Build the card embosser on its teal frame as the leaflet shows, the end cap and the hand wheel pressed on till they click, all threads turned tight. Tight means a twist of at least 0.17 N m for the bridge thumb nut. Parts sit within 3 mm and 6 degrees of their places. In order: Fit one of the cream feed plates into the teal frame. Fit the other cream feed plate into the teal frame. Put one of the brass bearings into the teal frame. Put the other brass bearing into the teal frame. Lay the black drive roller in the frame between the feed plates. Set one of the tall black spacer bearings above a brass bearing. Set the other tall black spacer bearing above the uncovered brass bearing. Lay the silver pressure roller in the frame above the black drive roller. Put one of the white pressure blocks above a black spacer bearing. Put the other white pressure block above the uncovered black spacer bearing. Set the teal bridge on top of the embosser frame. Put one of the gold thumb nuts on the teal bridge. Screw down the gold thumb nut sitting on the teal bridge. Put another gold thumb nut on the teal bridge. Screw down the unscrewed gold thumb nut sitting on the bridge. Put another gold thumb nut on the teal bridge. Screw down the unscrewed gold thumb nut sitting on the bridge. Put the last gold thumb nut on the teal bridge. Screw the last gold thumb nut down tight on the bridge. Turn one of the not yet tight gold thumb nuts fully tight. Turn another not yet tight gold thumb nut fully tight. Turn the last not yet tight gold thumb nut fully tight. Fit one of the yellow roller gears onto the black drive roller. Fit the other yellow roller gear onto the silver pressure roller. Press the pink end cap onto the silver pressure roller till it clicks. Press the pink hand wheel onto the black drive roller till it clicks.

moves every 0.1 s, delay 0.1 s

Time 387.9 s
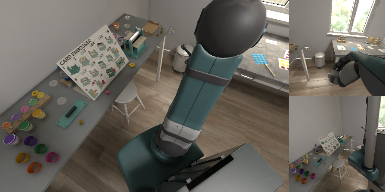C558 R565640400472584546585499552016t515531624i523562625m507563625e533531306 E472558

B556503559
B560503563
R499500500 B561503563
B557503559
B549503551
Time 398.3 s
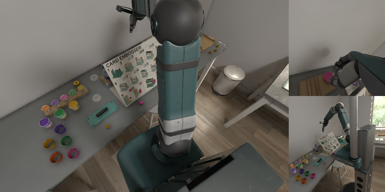C558 R476609432471595508509495599025t515527624i523567626m506567626e514536317 E472558

R446500478499485495500
R446500477500485496500
R447500475500485496500
R448500472500484496500
R450500470500484496500
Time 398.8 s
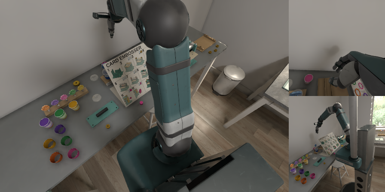C558 R452609421478598501484495599025t515527624i523567626m506567626e508536315 E472558

R451500468500484496500
R451500466500484496500
R452500464501484496500
R455500463501485496500
R456500461501485496500
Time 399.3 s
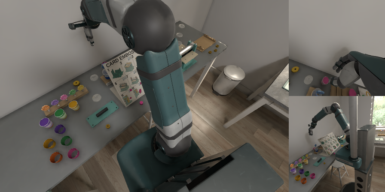C558 R428609403487599497456497590025t515527624i523567626m506567626e502536312 E472558

R457500460501484496500
R459503458501484496500
R462507457501485496500
R467519461501486497500
R474532467501489498500
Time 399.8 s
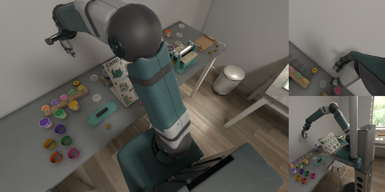C558 R407612383495600497432499573025t515527624i523567626m506567626e495536308 E472558

R483544478501493499500
R491551488500496499500
R496555495
R499553498
R500542499
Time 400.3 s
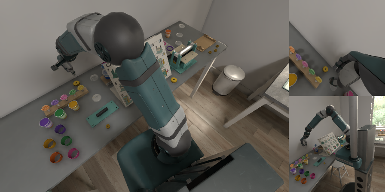C558 R401637375498600497425501567025t515527624i523567626m506567626e487541310 E472558

R501529500
R500515500
hold
hold
hold
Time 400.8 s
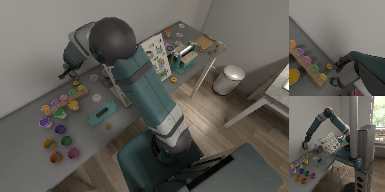C558 R401647375498600497425500567025t515527624i523567626m506567626e483545314 E472558

B497500498
B487500493
B473500485
B459501478
R502498499 B448501472
